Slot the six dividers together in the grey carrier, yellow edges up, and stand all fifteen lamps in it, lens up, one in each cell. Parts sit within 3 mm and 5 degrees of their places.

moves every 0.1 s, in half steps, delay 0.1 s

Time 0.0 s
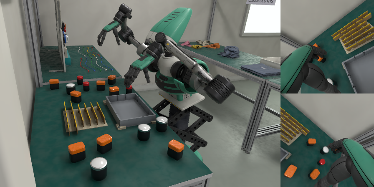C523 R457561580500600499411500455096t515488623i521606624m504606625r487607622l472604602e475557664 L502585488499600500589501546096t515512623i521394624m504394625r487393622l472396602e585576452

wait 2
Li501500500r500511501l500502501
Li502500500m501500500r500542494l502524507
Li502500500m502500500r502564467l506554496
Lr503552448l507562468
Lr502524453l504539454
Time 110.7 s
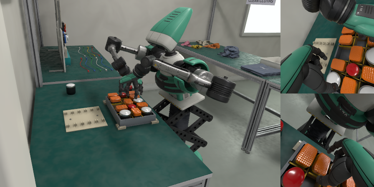C523 R499624542501600500593499536045t516506625i515588625m507544568r490540559l478541553e459568610 L490608500500600500592500461047t515496624i514412625m506456574r490460566l479461560e586576453

R420474526500540500500r500500502l501499502e495490571
R388490537500556500500r500500502l500500502e495500587
R370498543500564500500r500500502e497510596
R366498542500566500500r500500502e502516587 L501500506t500497500i501503500
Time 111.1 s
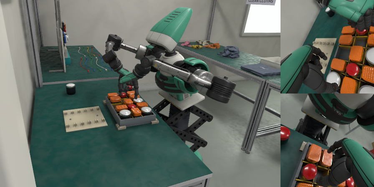C523 R481618548501600500600499506048t515504625i515590625m507544574r490540563l478540558e458567627 L490608500500600500592500462047t515496624i514412625m506456574r490460566l479461560e586576453

R369500540500566500500r500500502l501500501e506512576 L499504529t500495500i501505500
R369500540500564502500r500500502e509510564 L498506559t500495500i500505500
R370500543501564502500e508510551 L497510598t500495500i500504500e445466505
R368498542501564502500e509510541 L497514625498500500500t500498500e425450511
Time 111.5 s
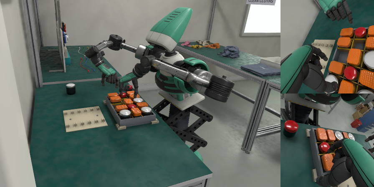C523 R457618555501600499594499466048t515504625i515590625m507544574r490540565l479540559e459569638 L490608505500600500592500462041t515492624i515416625m506456574r490460566l479461560e584575453

R369498540500566502500e507506531 L498514637t500494500i500507500m500500498r500500499l500499499
R369500540500566502500e505508522 L498516637t499500500i500501500m499500500r499500500l501500500
R369500540500566502500e502504511 L498514637t500495500i500505500m500500499r500500499
R369500540501564502500 L498514637t500501500i500497500m500500501r500500501l500500501
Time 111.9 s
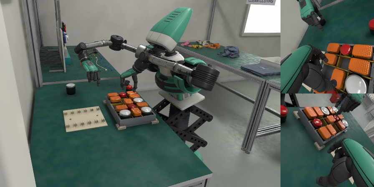C523 R427618564501600499565499424048t515504625i515590625m507544574r490540566l479540559e460571645 L489612535500600499592499461034t515488624i515421625m506456574r490460566l479461559e560561459

R369498540501564502500 L498514637
R374498537500564502500 L496514637e386454590
R392498529500554502500 L496514637e395458604
R418498523501540502500 L497514633501500502500e407466611
